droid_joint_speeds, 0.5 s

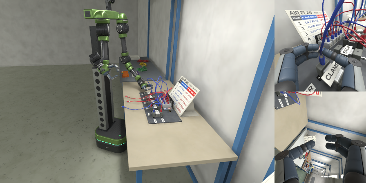R joints 71 6 122 35 -101 -70, 408 -578 439, 97 8 -21, 17 32 93, 24, tips 0 -21 130, 12 20 130, -12 20 131. L joints -15 -1 51 115 -49 -56, 532 6 102, 94 -34 0, -33 -91 -25, 8, tips 0 14 129, 12 -12 130, -12 -12 130. Torso joints 840. Base. Camera 956 -1629 804, -32 86 -40, 94 35 0

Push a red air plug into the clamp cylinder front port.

[-0.40, -0.43, 0.33, -0.42, -0.02, 0.82, 0.81, 0.000, 0.000, 0.000, 0.000, 0.000, 0.000, 0.000, 0.000, 0.000, 0.32, -0.35, 0.43, -0.47, -0.40, 0.01, 0.81, 0.000, 0.007, -0.001, 0.000, -0.006, -0.001, 0.000, -0.006, -0.001, 0.000, 0.000, 0.000, 0.000]
